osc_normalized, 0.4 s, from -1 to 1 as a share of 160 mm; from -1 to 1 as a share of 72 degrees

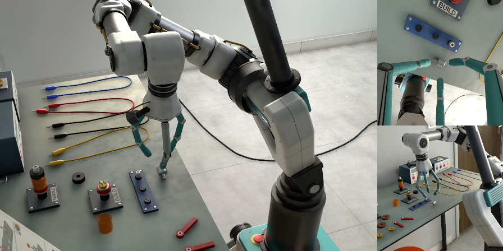R 445 45 75, 1 -17 -99, -8 -98 16, 42, tips 0 -28 199, 24 13 199, -24 14 199. Camera 668 879 766, -27 -77 -57, -94 33 0

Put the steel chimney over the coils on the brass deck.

[-0.035, -0.007, -0.134, -0.003, 0.007, 0.050, 0.51, 0.000, 0.000, 0.000, 0.000, 0.000, 0.000, 0.000, 0.000, 0.000]
